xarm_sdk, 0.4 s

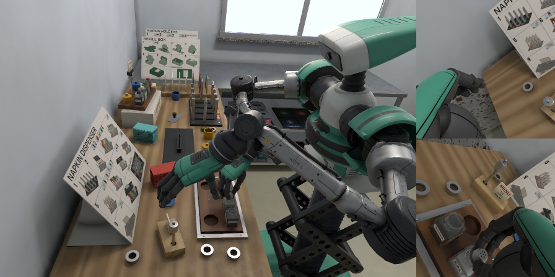R 410 91 89, 5 2 -100, 86 50 6, 13, tips 15 31 124, 24 60 126, 6 58 125, -10 43 56, -22 42 51. L 558 321 303, 0 -1 -100, -100 0 0, 96, tips 15 12 123, 21 -106 124, 4 -106 125, -13 -107 122, -28 -104 102. Base. Camera 587 791 751, -11 -84 -53, -99 8 7
right.set_servo_cartesian([409.5, 90.9, 89.4, 176.7, 0.4, 120.1])
right.set_gripper_position(114)
right.move_thumb(15.2, 31.1, 123.9)
right.move_index(24.0, 59.5, 125.7)
right.move_middle(5.7, 58.3, 125.0)
right.move_ring(-10.3, 43.1, 56.0)
right.move_little(-22.1, 42.3, 50.8)
left.set_servo_cartesian([558.1, 321.3, 303.2, -179.8, -0.3, -90.1])
left.set_gripper_position(850)
left.move_thumb(15.1, 12.0, 123.1)
left.move_index(21.1, -105.7, 124.2)
left.move_middle(4.0, -106.2, 125.3)
left.move_ring(-12.5, -106.9, 121.5)
left.move_little(-28.1, -104.4, 102.2)
base.move(0.0, 0.0, 0.0)

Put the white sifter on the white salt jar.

right.set_servo_cartesian([409.7, 90.3, 89.1, 176.7, 0.4, 119.4])
right.set_gripper_position(129)
right.move_thumb(15.1, 29.8, 124.0)
right.move_index(24.3, 60.6, 125.8)
right.move_middle(5.7, 59.5, 125.0)
right.move_ring(-10.4, 43.4, 55.9)
right.move_little(-21.4, 41.5, 51.4)
left.set_servo_cartesian([558.3, 321.4, 303.0, -179.9, -0.3, -90.1])
